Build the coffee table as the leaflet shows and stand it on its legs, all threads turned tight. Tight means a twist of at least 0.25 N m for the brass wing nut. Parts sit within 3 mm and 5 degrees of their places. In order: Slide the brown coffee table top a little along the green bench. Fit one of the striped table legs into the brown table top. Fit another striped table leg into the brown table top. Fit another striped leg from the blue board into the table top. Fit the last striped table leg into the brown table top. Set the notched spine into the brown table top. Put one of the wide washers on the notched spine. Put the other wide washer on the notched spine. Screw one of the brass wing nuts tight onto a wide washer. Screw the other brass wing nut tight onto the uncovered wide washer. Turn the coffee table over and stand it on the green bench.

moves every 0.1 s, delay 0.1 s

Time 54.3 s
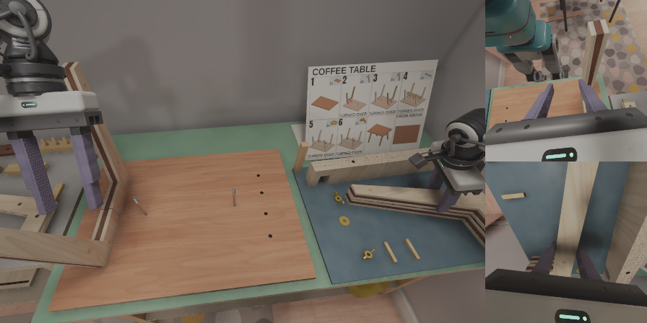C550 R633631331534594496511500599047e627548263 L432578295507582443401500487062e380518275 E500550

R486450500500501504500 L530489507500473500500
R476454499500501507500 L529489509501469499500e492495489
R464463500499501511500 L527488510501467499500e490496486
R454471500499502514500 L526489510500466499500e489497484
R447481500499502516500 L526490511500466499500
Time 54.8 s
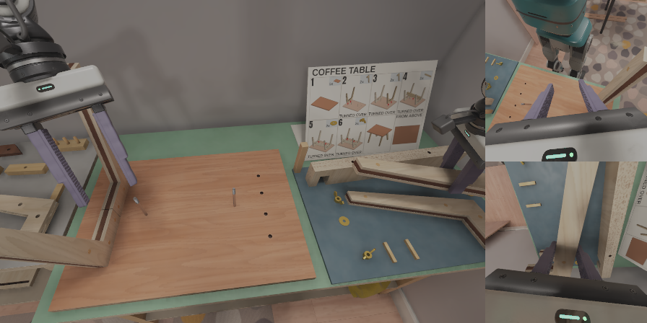C550 R623608331523597496512501599047e629541262 L448573300533582454419500442062e378516273 E500550

R443488500499501517500 L525489512500467500500
R442491499499501518500 L525488512500467500500
R442491500499502518500e497501505 L525489512500466500500
R442491500499502519500e496501507 L524489512500466499500
R443491500499502518500e496503506 L522489513500467499500
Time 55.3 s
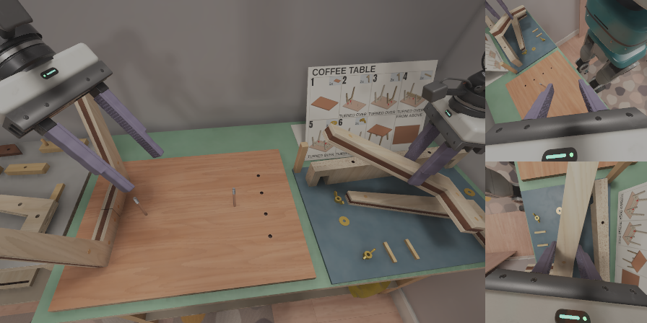C550 R592601331491599494514507599047e627541266 L462567306554582482469500405062e373514264 E500550

R443490500499502518500 L522489513500467500500
R442490500499501518500 L522489513500466500500e503481494
R443490500500501518500 L521489513500466499500e508475497
R443489500500502519500 L520488512500466499500
R443488500499502519500 L519489512500466500500
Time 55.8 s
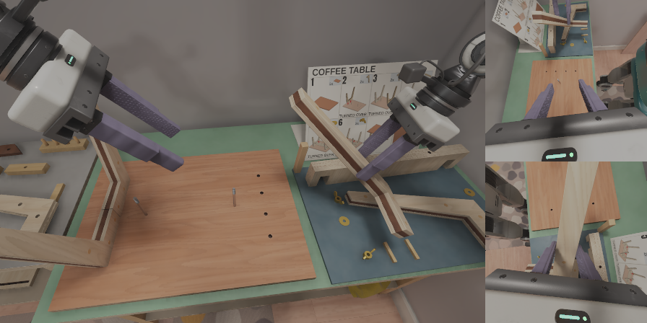C550 R561597330458591493513513598047e624545269 L474561313554582518531501405062e374506260 E500550

R444488500499502518500 L519489512499466500500
R444488500499502518500 L519489512499466499500e540452506
R444488500500502518500 L518489511500466499500e549450503
R445488500500502518500 L517489510500466500500e556454502
R445487501499502519500 L517489509500467499500e560460501
